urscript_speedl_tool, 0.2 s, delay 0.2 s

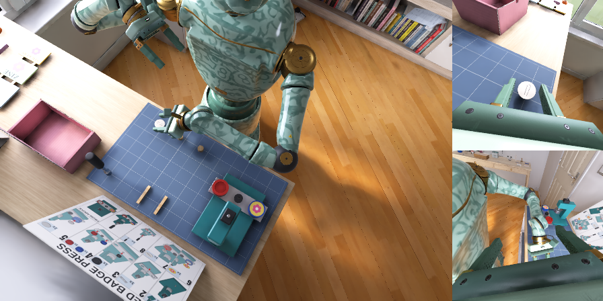R -113 675 554, 70 48 -53, -39 -36 -85, 110. L -173 933 457, -76 61 23, 28 -1 96, 49. Base. Camera 1815, 7 93 35, 100 -8 0

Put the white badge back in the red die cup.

speedl(in_tool([0.000, 0.000, 0.000, 0.00, 0.00, 0.00]), a=5) # right
rq_move(0) # right
speedl(in_tool([0.001, 0.002, 0.004, 0.00, 0.00, 0.00]), a=5) # left
rq_move(141) # left
set_base([0.000, 0.000, 0.00])
